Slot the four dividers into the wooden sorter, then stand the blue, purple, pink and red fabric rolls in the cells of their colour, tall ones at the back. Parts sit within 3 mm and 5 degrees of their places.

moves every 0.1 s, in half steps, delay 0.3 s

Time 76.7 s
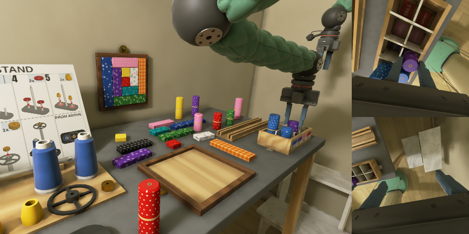C517 R668510493500600500576500565110e750358483 L611560429500600500578500438035e513482352

hold
hold
hold
L500476500e498488511
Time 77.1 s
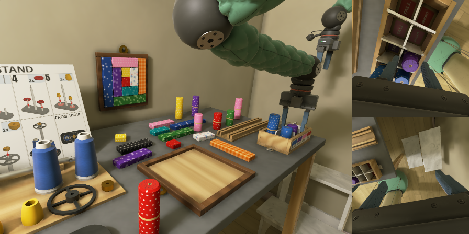C517 R668510493500600500576500565110e750358483 L611562429500600500578500437052e513482352

L497452503e491474514
L483428514502500500500e485462514
L467420528e480456511
L451428548503500497500e479456509
L438448563503500497500e483462508
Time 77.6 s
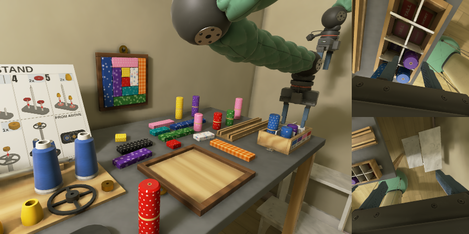C517 R668510493500600500576500565110e750358483 L610555430500600500578500437052e511477354

L428468572503500497500e489472507
L425484576505500497500e494478508
L425496576505500497500e498486509
L423496577505498497500e501486514
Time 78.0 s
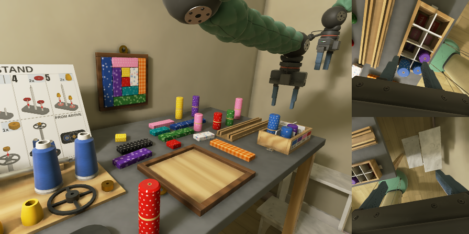C517 R668510493500600500576500565110e750358483 L598541442502600502578500437052e506468354

L425496574505498497500
L427496574505500497500
L425496576505500497500
L425496576505500497500e517494531
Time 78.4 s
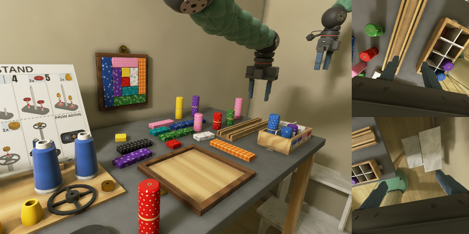C517 R668510493500600500576500565110e750358483 L581541460505600506578500438052e505464356

L425498576505500497500e520492534
L425496576508500498500e523494538
L425496574506500499500e528498541
L423496577505500497500e535500547
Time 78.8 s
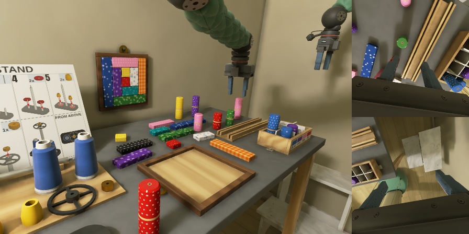C517 R668510493500600500576500565110e750358483 L565541477508599508578499437052e507462360

L425496576505500497500e541500552
L425496576505500497500e548500559
L427500574506500499500e556502565
L430502571506500499500e563500570
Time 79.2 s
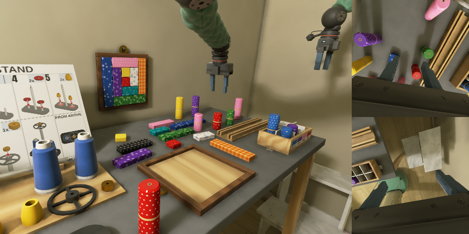C517 R668510493500600500576500565110e750358483 L548541495511599512578499437052e512461368

L445508556506500499500
L463508535
L485504514
hold
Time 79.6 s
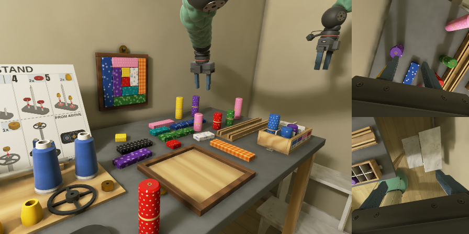C517 R668510493500600500576500565110e750358483 L532542511513598515578499437052e521460378

hold
L499514496
L500532498
L502546498
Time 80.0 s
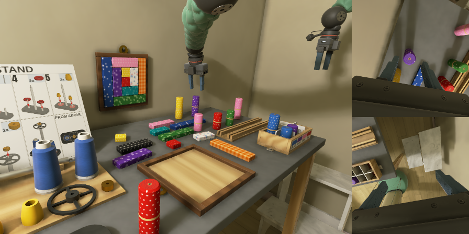C517 R668510493500600500576500565110e750358483 L529543515513598516578500437052e523461380

L502550498
L501544496
L501528496
L501512496
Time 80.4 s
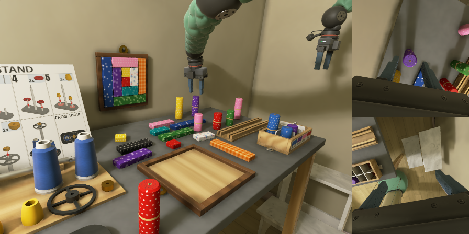C517 R668510493500600500576500565110e750358483 L529551515513598516578500437052e527466382

hold
hold
L501494496500500500474
hold
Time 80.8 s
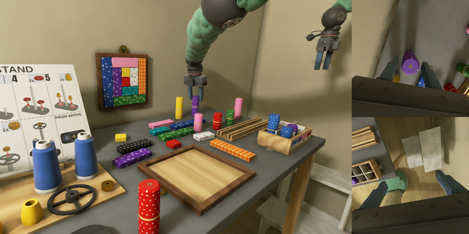C517 R668510493500600500576500565110e750358483 L529557515513598516578500437052e529468382

hold
hold
hold
hold
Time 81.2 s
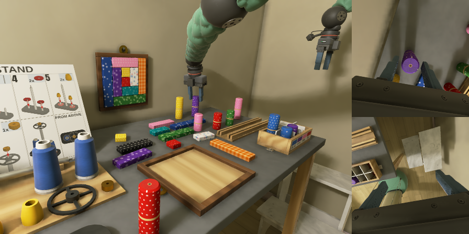C517 R668510493500600500576500565110e750358483 L529557515513598516578500437038e529468382

L499486496
L499468496e513484520
L505442493e496474509
L513416485e481470496
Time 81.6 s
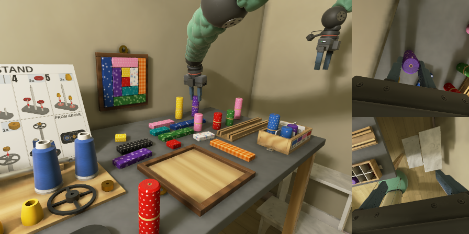C517 R668510493500600500576500565110e750358483 L529556515513598516578500437035e529467382

L524410470e470472484
L539416454e463476473
L554438441500500498500e466488467
L565456432e469496464
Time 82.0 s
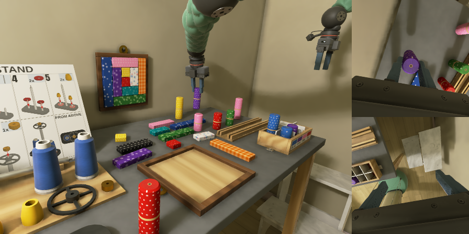C517 R668510493500600500576500565110e750358483 L533539510512598517578501437035e519460377

L571474424e476506465
L573490422e479512464
L573498422e485516471
L574500420e487518470
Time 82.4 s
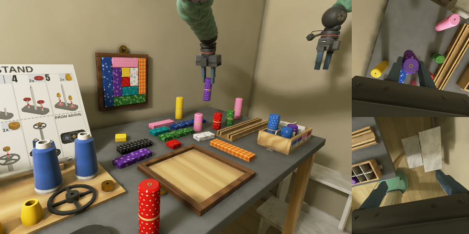C517 R668510493500600500576500565110e750358483 L545531498512598517578501438035e509458366

L576498419e490516474
L573498422e493516477
L575500422e495518479
L573500424e498518482
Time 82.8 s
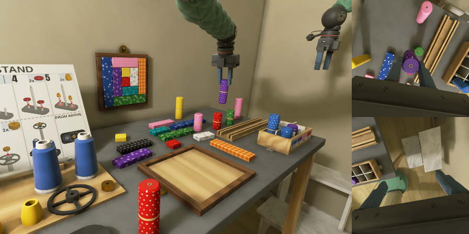C517 R668510493500600500576500565110e750358483 L561531481513598517578501437035e503460356

L575500422e498516484
L572498420
L574498420
L575500422
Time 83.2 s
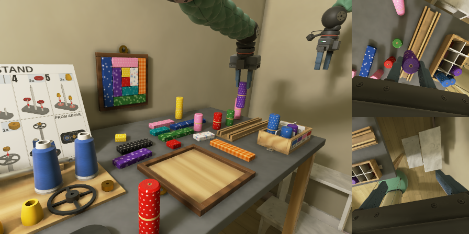C517 R668510493500600500576500565110e750358483 L577531465513598517578501438035e501462350

L571504424
L569508425e509524494
L556516438e510522498
L539522456e510522500
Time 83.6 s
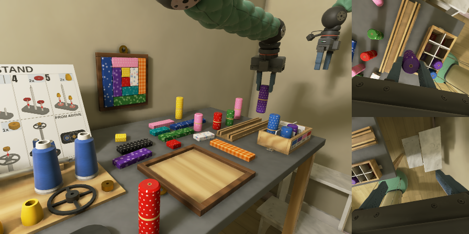C517 R668510493500600500576500565110e750358483 L595532446513598517578500437035e501467346

L519518477
L508508490
hold
hold
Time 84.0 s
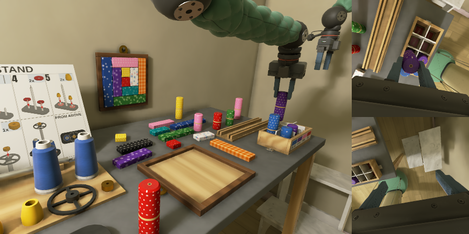C517 R668510493500600500576500565110e750358483 L602536439513598516578500437035e502471345

L501510496
L501526494
L501548496
L500562498
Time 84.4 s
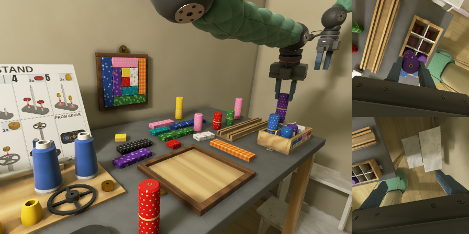C517 R668510493500600500576500565110e750358483 L602538438513598516578500437035e503472345

L500560498
L499544496
L499530496
L500516498500500500518
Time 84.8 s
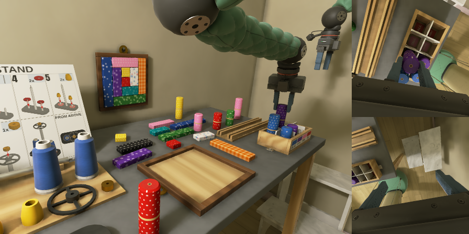C517 R668510493500600500576500565110e750358483 L603550438513598516578500437035e505478343

L500504498
Le502494508
hold
hold
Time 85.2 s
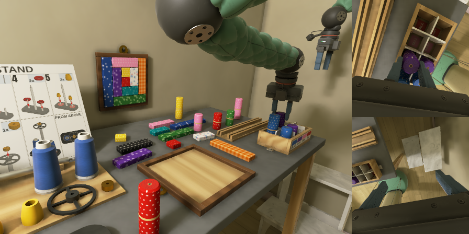C517 R668510493500600500576500565110e750358483 L603555438513598516578500437052e506480342

hold
hold
hold
L500478498
L496456499
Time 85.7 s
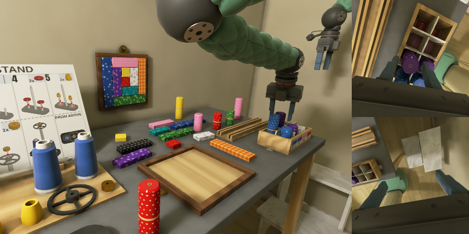C517 R668510493500600500576500565110e750358483 L603555438513598516578500437053e506480342

L480436502
L459430507498500502500
L428454518495500505500
L411488524493500504500e479464499
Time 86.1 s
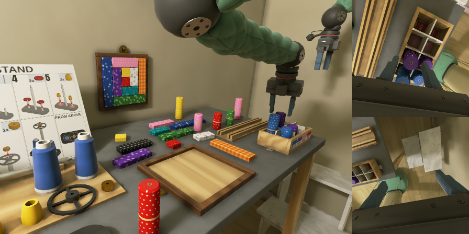C517 R668510493500600500576500565110e750358483 L599545439513598516578500437053e504476342

L397502527493500504500e480468494
L396506528495500505500e485472495
L397508527495500505500
L399510525493500506500
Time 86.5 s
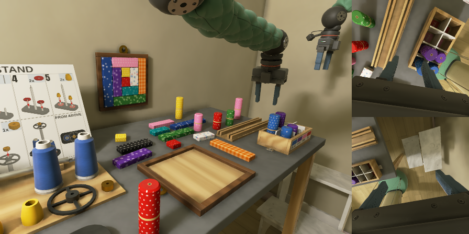C517 R668510493500600500576500565110e750358483 L582542444510599511578499437053e498467341

L399506527493500506500
L396506530495500507500
L399508527495500507500
L401508524495500505500e502486520
